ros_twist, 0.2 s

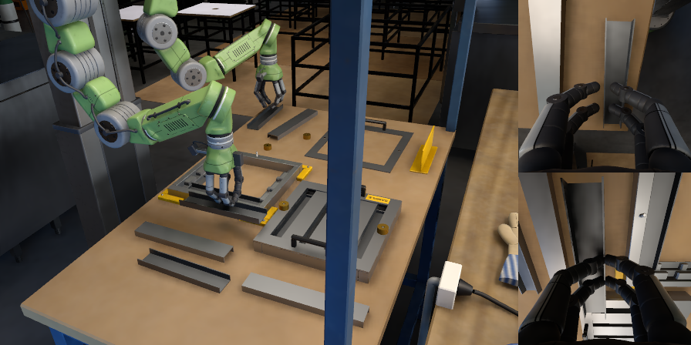R 461 -181 77, 0 -1 -100, -4 100 -1, 0, tips 18 -5 146, 18 6 146, -18 6 145, -18 -6 145. L 254 458 61, 0 0 -100, -100 -3 0, 13, tips 18 15 146, 18 -15 146, -18 -15 146, -18 14 146. Base. Camera 1030 -998 709, -44 75 -49, 88 47 -5

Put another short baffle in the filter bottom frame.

right_twist: {linear: {x: -0.102, y: 0.210, z: 0.006}, angular: {x: -0.01, y: 0.01, z: -0.02}}
right_gripper: {position: 0.000}
right_thumb: {thumb_x: 0.000, thumb_y: 0.000, thumb_z: 0.000}
right_index: {index_x: 0.000, index_y: 0.000, index_z: 0.000}
right_middle: {middle_x: 0.000, middle_y: 0.000, middle_z: 0.000}
right_ring: {ring_x: 0.000, ring_y: 0.000, ring_z: 0.000}
left_twist: {linear: {x: 0.000, y: 0.000, z: 0.000}, angular: {x: 0.00, y: 0.00, z: 0.00}}
left_gripper: {position: 0.013}
left_thumb: {thumb_x: 0.000, thumb_y: 0.000, thumb_z: 0.000}
left_index: {index_x: 0.000, index_y: 0.000, index_z: 0.000}
left_middle: {middle_x: 0.000, middle_y: 0.000, middle_z: 0.000}
left_ring: {ring_x: 0.000, ring_y: 0.000, ring_z: 0.000}
cmd_vel: {linear: {x: 0.000, y: 0.000}, angular: {z: 0.00}}
